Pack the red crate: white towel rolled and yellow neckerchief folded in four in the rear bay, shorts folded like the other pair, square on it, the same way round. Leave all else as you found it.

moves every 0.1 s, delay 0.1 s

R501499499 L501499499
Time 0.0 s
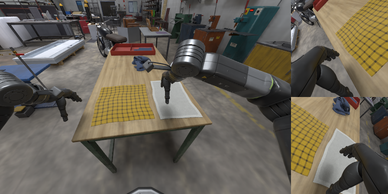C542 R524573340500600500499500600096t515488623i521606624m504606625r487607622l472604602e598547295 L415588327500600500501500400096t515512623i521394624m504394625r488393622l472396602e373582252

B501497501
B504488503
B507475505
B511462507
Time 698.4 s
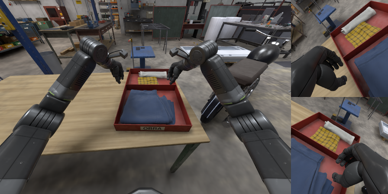C542 R536576371476597500493498600025t515527624i521567625m504567625r487567621l472569609e592574296 L464576372508600501491502400026t515474624i521433625m504433625r488433621l472431609e412571297

R533479473499500491500 L477479473498500500500
R531480474499500492500 L479481475
R521486482 L486486483
R509494492500499498500 L494494492
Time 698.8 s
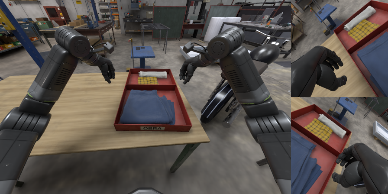C542 R550568360488599500493499600025t515527624i521567625m504567625r487567621l472569609e601570292 L455568361508600500490501400026t515474624i521433625m504433625r488433621l472431609e404569293

hold
hold
hold
hold
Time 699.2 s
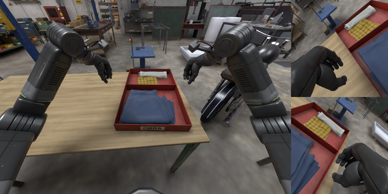C542 R554566357491600500492500600025t515527624i521567625m504567625r487567621l472569609e602569291 L452566358508600499490500400026t515474624i521433625m504433625r488433621l472431609e403569292

R506497490t500497500i500503500m500503500r500504500l500503500e508498494 L493497490t500503501i500497501m500497500r500496500l500496500
R513496482t500491500i500509500m500509500r500509500l500509500 L487496482t500509501i500491501m500491500r500491500l500490500
R517496477t500486500i500514500m500513500r500513500l501511500 L482495477t500514500i500487500m500486500r500487500l501489500
R516496476t500484500i500516500m500516500r500514500l500516500e520498484 L482496477t500517500i500484500m500484500r500486500l500484499e478497485
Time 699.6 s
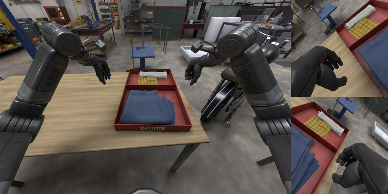C542 R556565354491600500492500600033t515523624i521571625m504571625r487572621l472573609e605569289 L450565355508600499490500400034t515477625i521429626m504429625r488428622l472426610e401569290

R517496477t500483500i500517500m500517500r500517500l500516499e523493481 L482496478t500517500i500483500m500483500r500483500l500484498e474492482
R517496478t500482500i500517500m500517500r500518500l500515496e522493481 L482496478t500517500i500483500m500483500r500482500l500484496e476493482
R516496478t500482499i500515500m500517500r500518500l500512495e518497482 L483495478t500517499i500484499m500483500r500485500l500487494e478494482
R515496479t500486499i500510500m500514500r500510500l500508496e517496482 L484496480t500514498i500488498m500487499r500489500l500491496e479492481
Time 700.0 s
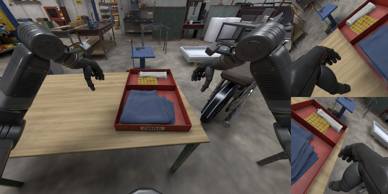C542 R563564345491600500492499600076t515502625i521593625m504593625r487593622l472594608e614567282 L443564347508600500490500400077t515499625i521407626m504407626r488407622l472405607e391567284

R510497486i500507499r500507500l499507496e512495488 L490497487r500492500l499493496e486493487
R504498493r500504500l499504498 Lt500503499r500495500
L500500499i500499500
Rl500501499 Ll500500501
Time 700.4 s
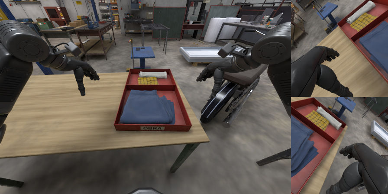C542 R567563340491600500492500600096t515488623i521605624m504606625r487606622l472603603e619566277 L439563342508600499490500400096t515512623i521395624m503394625r488394622l472396602e385565279

hold
Ll501500500
Ll500499500
hold
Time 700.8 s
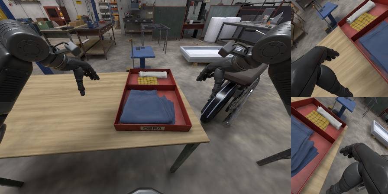C542 R567563339491600500492500600096t515488623i521606624m504606625r487607622l472601604e619566276 L439563341508600499490500400096t515512623i521394624m503394625r488393622l472397603e385565279

hold
hold
hold
R500499499
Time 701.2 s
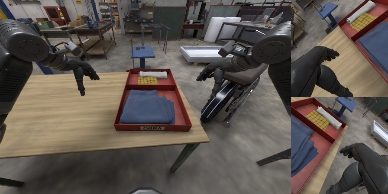C542 R567563339491600500492500600096t515488623i521606624m504606625r487607622l472601604e619566276 L439563341508600499490500400096t515512623i521394624m503394625r488393622l472396602e385565279

hold
hold
hold
hold
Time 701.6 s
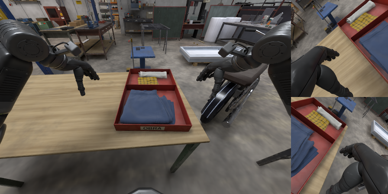C542 R567563339491600500492500600096t515488623i521606624m504606625r487607622l472601604e619566276 L439563341508600499490500400096t515512623i521394624m503394625r488393622l472396602e385565279

hold
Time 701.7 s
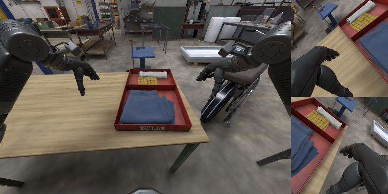C542 R567563339491600500492500600096t515488623i521606624m504606625r487607622l472601604e619566276 L439563341508600499490500400096t515512623i521394624m503394625r488393622l472396602e385565279

hold
hold
hold
hold
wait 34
done
